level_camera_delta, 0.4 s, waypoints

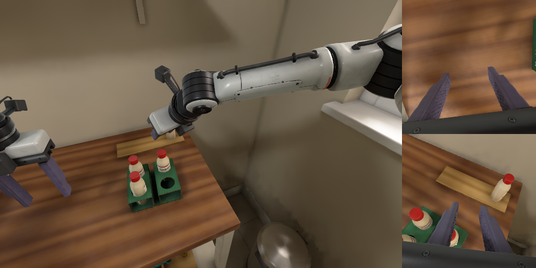R -116 335 433, -44 74 51, 75 0 66, 39. L -366 381 249, 0 100 0, 95 0 32, 71. Base. Camera 1349, 0 62 78, 100 0 0

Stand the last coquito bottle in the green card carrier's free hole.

R493505649500500500500 L500501500500500500499 B500500500
